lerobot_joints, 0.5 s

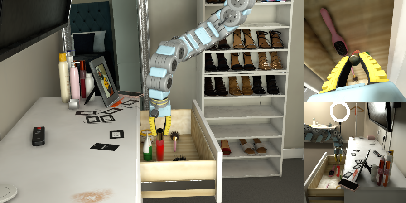R joints -61 0 26 23 47 -34 -29, 459 176 157, 0 -18 -98, 100 0 0, 21. Torso joints 543. Base. Camera 528 1679 708, -3 -96 -27, -100 3 -2
{"j1.pos": -60.5, "j2.pos": 0.4, "j3.pos": 26.0, "j4.pos": 22.7, "j5.pos": 47.1, "j6.pos": -33.7, "j7.pos": -29.2, "grip.pos": 23, "t1.pos": 542.8, "forward.pos": 0.0, "left.pos": 0.0, "turn_left.pos": 0.0}

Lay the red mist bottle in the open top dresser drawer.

{"j1.pos": -77.8, "j2.pos": 4.5, "j3.pos": 21.4, "j4.pos": 14.2, "j5.pos": 34.5, "j6.pos": -30.1, "j7.pos": -33.4, "grip.pos": 5, "t1.pos": 543.5, "forward.pos": 0.0, "left.pos": 0.2, "turn_left.pos": 0.0}
